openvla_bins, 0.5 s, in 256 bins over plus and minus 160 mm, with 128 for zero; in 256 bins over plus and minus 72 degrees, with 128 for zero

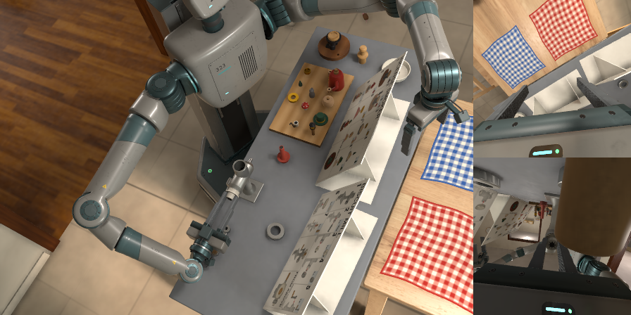R -21 130 1519, 46 -81 35, -87 -33 37, 27. L 509 -62 1297, 19 46 87, -76 63 -17, 128. Base. Camera 2275, -19 -46 -86

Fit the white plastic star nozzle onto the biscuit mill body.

132 121 131 128 128 128 3 128 128 128 128 128 128 255 128 128 128
